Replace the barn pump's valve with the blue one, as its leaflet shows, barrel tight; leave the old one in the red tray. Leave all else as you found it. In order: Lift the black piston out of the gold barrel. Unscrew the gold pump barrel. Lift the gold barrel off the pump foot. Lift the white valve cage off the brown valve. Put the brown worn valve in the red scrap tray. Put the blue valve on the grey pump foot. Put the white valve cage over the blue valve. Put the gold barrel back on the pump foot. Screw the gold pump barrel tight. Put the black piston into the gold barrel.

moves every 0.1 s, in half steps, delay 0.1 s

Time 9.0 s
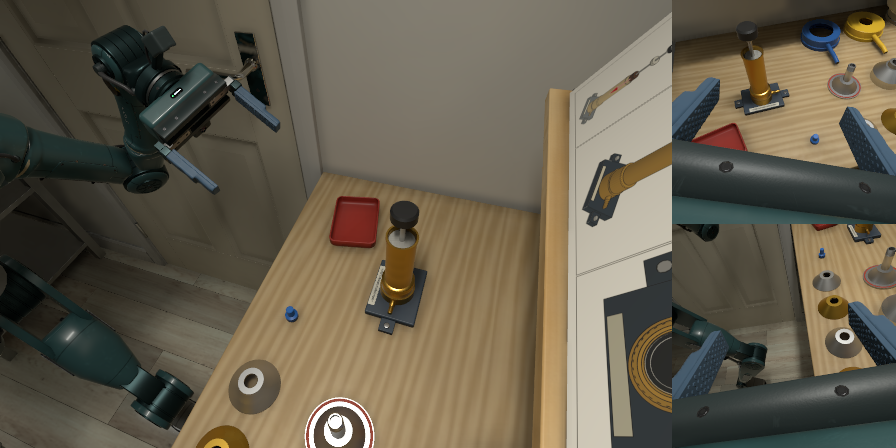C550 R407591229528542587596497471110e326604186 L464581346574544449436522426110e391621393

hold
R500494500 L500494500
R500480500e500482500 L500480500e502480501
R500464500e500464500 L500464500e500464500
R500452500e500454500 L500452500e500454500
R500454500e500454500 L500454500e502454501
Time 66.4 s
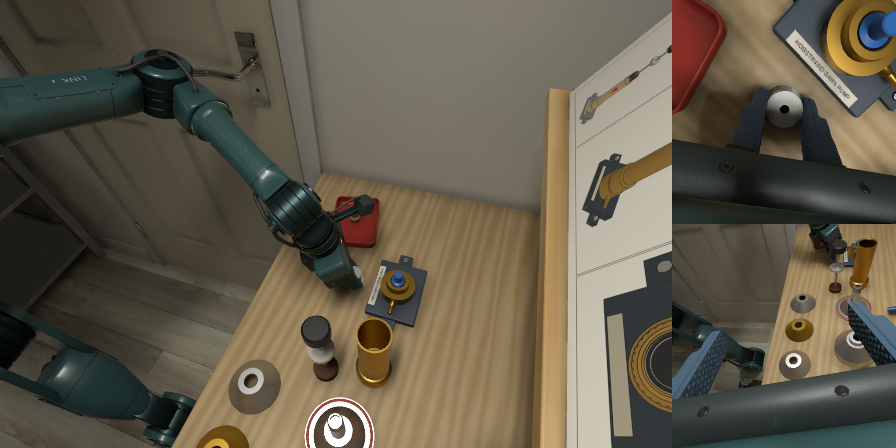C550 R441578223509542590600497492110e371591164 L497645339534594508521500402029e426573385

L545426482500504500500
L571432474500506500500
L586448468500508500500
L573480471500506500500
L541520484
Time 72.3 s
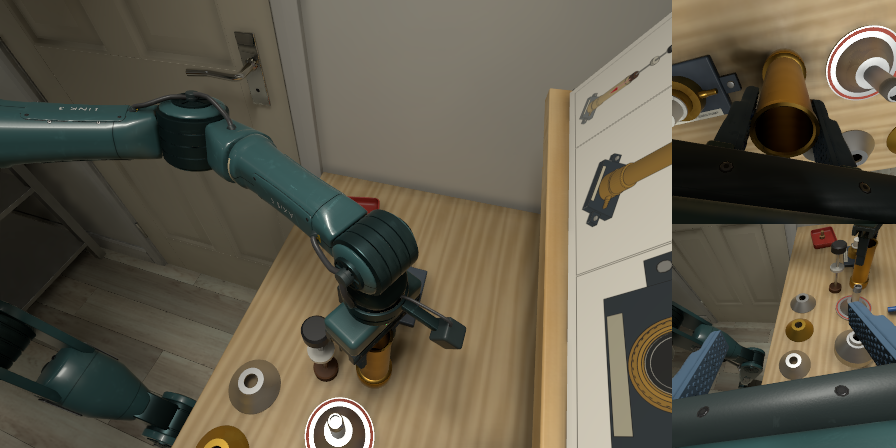C550 R441578223509542590600497492110e371591164 L503625299500600500427500432045e448571350

L504440508498474499500
L507432521498440499500
L512446533500414500500
L514466537500402500500
L514480537500398500500
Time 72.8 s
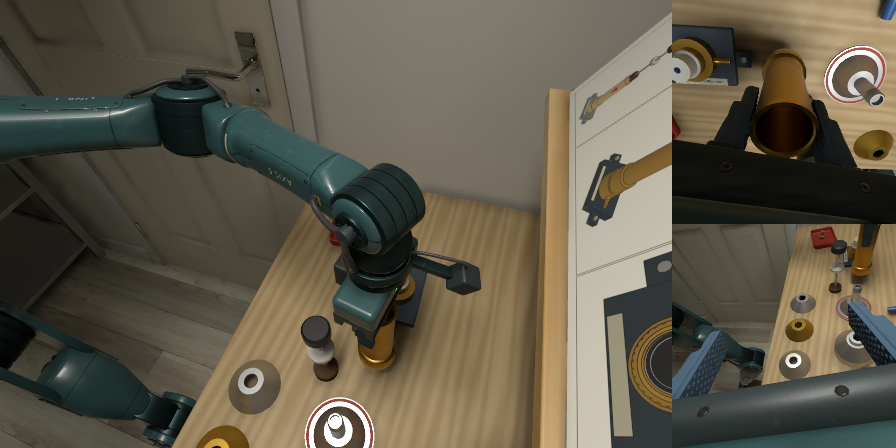C550 R441578223509542590600497492110e371591164 L504614303500600500457500410045e449567353

L514484537500398500500
L512484537500400500500
L513484538500400500500
L513484538500398500500
L514484537500398500500
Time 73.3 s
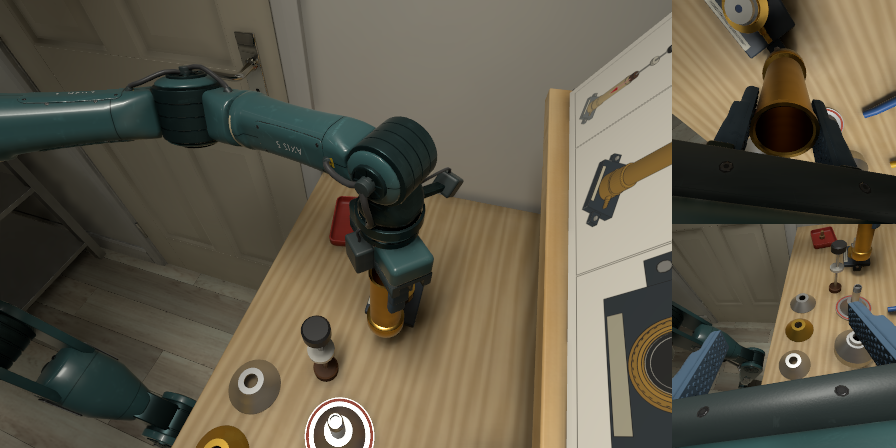C550 R441578223509542590600497492110e371591164 L508610313500600500546500411045e447566356

L513484535500398500500
L513484535500398500500
L513484538500398500500
L513482538500400500500
L512482537500400500500
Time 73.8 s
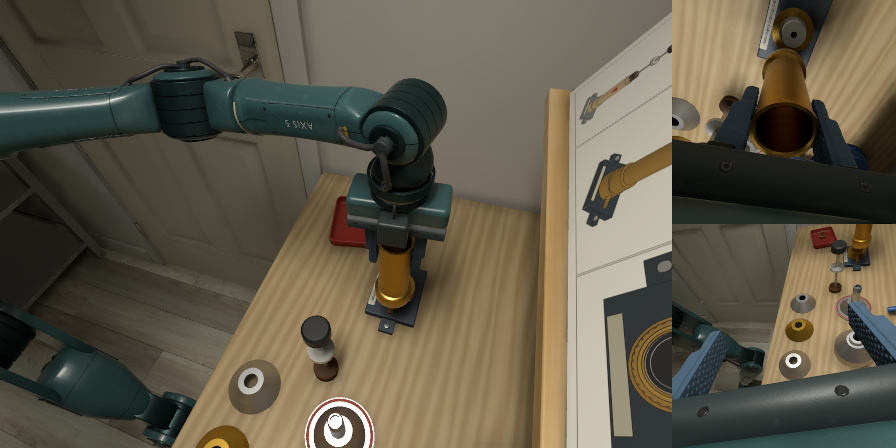C550 R441578223509542590600497492110e371591164 L512607322500600500598500483045e447566359

L513484535500398500500
L511494531499412502500
L508510522500440500500
L504518511500466500500
L502510504
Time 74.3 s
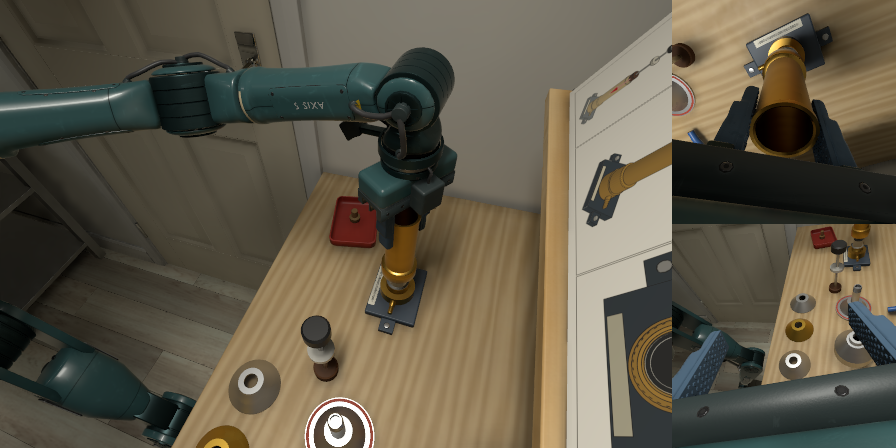C550 R441578223509542590600497492110e371591164 L515606331500600500582500557045e447565359

hold
L498496499500500500500
L498496499
hold
L500502500
